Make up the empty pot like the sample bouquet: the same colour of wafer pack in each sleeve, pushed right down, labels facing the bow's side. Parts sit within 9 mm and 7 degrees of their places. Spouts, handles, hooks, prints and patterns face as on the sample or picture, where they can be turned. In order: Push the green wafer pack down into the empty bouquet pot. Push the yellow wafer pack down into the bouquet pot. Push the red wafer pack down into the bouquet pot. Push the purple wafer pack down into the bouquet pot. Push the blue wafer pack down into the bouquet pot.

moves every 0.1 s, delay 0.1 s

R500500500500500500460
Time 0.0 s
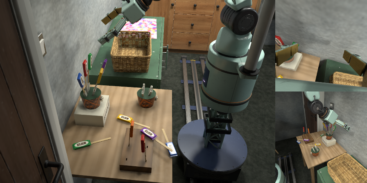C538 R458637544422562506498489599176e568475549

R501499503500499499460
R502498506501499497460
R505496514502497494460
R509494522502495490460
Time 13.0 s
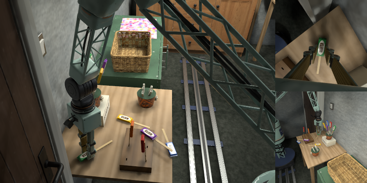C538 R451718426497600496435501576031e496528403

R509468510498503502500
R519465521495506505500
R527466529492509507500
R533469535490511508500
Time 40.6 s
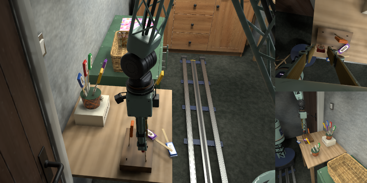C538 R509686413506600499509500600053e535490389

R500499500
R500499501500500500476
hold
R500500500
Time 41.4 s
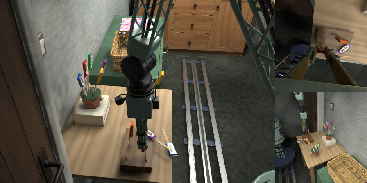C538 R508687413506600500509500600030e534490390

hold
R500493500
R500485500
R500477500
R499475501
R499476504500497500500
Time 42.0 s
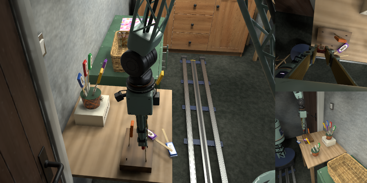C538 R508681412505600500509499600030e538487386

R500480507499493500500
R500488513499488500500
R500493518499484499500
R500493521499481499500
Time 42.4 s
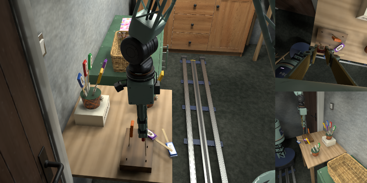C538 R508673415505600500499500600030e545482383

R501491522500480500500
R501490522500480500500
R501492522500480500500
R500493523500480500500
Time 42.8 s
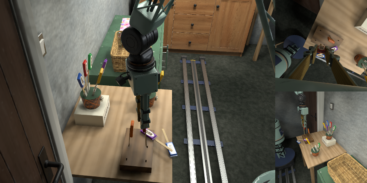C538 R509669424505600500472502596030e548482386

R501494523500480500500
R501494524500480500500
R501494524500480500500
R501494523501481500500
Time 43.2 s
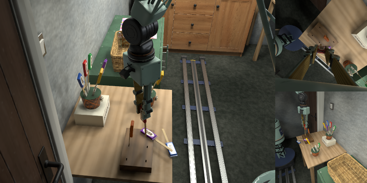C538 R509667434505600500445503583030e550483390

R501494523501480500500
R501495523500480500500
R501494524500480500500
R501495524500480500500
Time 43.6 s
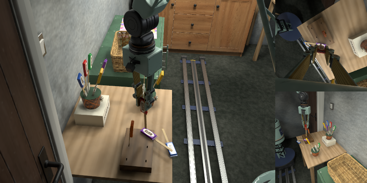C538 R509664444504600501423503564030e552483393

R501494523501480500500
R501495524501481500500
R500494524500480500500
R501495524500480500500
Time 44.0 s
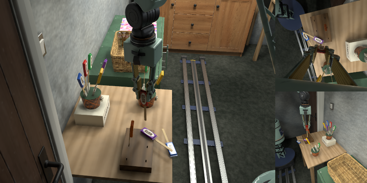C538 R509662453504600501408503539030e554484397

R501494524500480500500
R501495523501480500500
R502495524500480500500
R502495524500480500500
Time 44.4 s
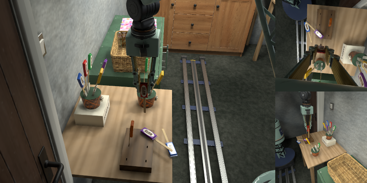C538 R510659463503600501401503511030e555486401

R501495524500481500500
R501495524501481500500
R501495524501480501500
R501494523500480501500
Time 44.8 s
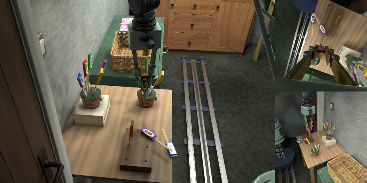C538 R510658473503600501402503483030e556488406

R502495523500480500500
R501495524500480500500
R501496523500480500500
R501496524500480500500
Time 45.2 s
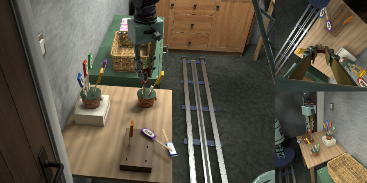C538 R511655483502600500411502455030e557490410

R501495524501480501500
R501496523501480501500
R502496522500481500500
R501497523500481500500
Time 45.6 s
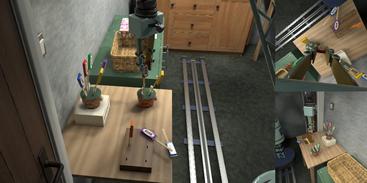C538 R511653493501600500428501431030e558493415

R501496523500480500500
R502497522501480501500
R501498523501480501500
R502500522500480500500
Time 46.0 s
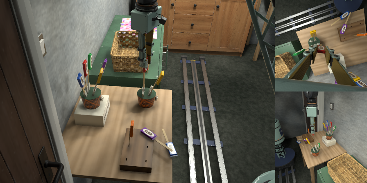C538 R512652502501600499451500413030e558496421

R501500522500480500500
R500500520501482500500
R501498517501484501500
R501504513501488501500
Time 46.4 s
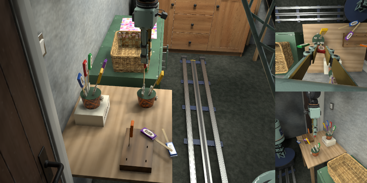C538 R512652511501600499477499403030e558500426

R501514509500492500500
R500520505500496500500
R500517501501499500500
R501509500
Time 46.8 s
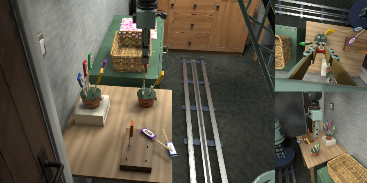C538 R512656515500600498490498400030e557504431

R500503499
hold
hold
R498504500
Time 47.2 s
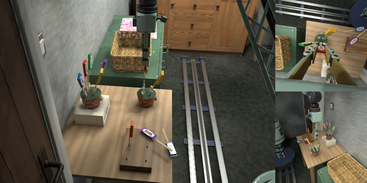C538 R513658515500600499490499400030e557504431

R498508501
R498510501500500499500
R499510500
R499512500
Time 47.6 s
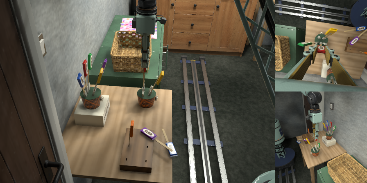C538 R512661515501600499490499400030e556506432

R500515500
R501515500
R501516500
R500514500
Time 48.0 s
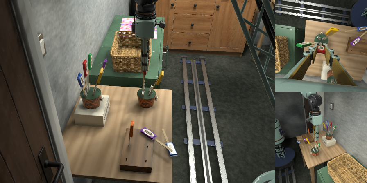C538 R512666515501600499490500400030e554508434

R500511500
hold
hold
R500502500
